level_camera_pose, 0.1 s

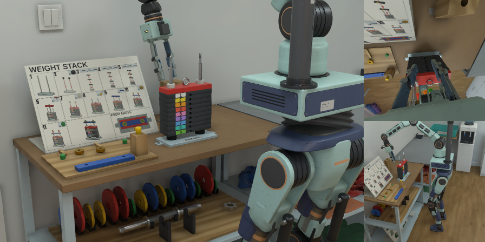R -56 290 1647, 22 96 -14, 68 -5 73, 46. Base. Camera 502, 0 27 96, 100 0 0
R486572662522596486568495573046 B500500500

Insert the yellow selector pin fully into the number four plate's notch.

R478574654529595487557494582046
